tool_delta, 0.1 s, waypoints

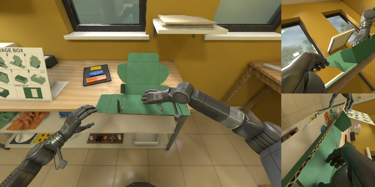R 63 456 405, -4 81 58, -100 -2 -3, 51, tips 15 14 124, 21 80 125, 4 80 125, -12 80 122, -28 82 109. L -242 455 297, 54 45 72, -31 89 -33, 79, tips 15 1 125, 21 -94 126, 4 -94 125, -12 -95 122, -28 -95 107. Base. Head 0 35. Camera 1276, 0 69 72, 100 0 0

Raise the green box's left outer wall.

R506498508502502499500t500500500i503499500m500500500r500500500l500500500 L504522496513493494501t501501500i500500500m500501500r500500500l500500500 B500500500 E497500
